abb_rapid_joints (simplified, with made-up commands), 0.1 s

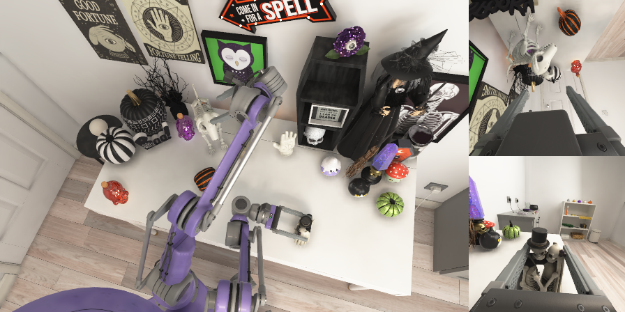R joints -55 41 133 88 -102 97, 412 102 113, 67 -73 -10, -74 -68 0, 66. L joints 27 26 57 -40 99 -69, 334 526 386, -55 49 -67, -66 -75 0, 80. Torso joints 202. Camera 190 -41 1213, 12 42 -90, 87 -49 -11
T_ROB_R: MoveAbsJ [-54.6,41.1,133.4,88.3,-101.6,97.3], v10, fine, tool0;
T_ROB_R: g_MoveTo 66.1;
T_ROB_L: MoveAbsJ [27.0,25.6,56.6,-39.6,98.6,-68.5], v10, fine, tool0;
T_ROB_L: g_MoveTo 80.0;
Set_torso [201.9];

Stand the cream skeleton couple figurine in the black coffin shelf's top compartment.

T_ROB_R: MoveAbsJ [-54.7,41.3,134.0,88.5,-101.7,97.2], v100, fine, tool0;
T_ROB_R: g_MoveTo 56.6;
T_ROB_L: MoveAbsJ [26.9,25.2,57.7,-39.8,98.9,-68.7], v100, fine, tool0;
Set_torso [218.6];
